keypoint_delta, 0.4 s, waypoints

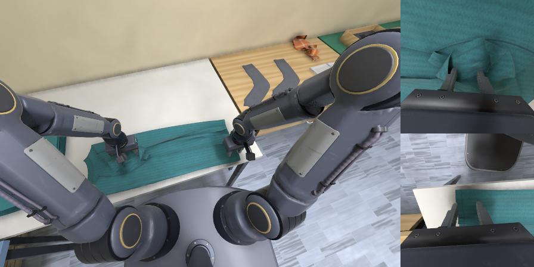R 148 639 293, 0 100 0, -95 0 -31, 40. L -312 667 290, 0 100 0, -95 0 -32, 44. Base. Camera 689, 0 86 52, 100 0 0

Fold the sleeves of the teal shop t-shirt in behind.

R500500500 L503484501507499503492499497 B500500500
